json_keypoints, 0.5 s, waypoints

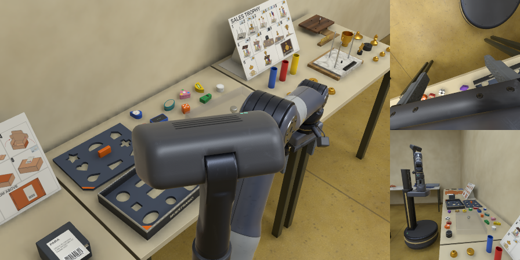R 211 -418 334, 0 0 -100, 0 100 0, 110. Base. Camera -317 406 1232, 58 -49 -65, -63 -78 2
{"arm": {"points": [210.5, -418.2, 453.9, 210.5, -483.4, 334.0, 210.5, -353.4, 333.8]}, "base": [0.0, 0.0, 0.000]}

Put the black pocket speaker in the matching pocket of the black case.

{"arm": {"points": [210.7, -418.6, 453.8, 210.6, -483.6, 333.8, 210.6, -353.6, 333.8]}, "base": [35.2, -78.7, 0.010]}
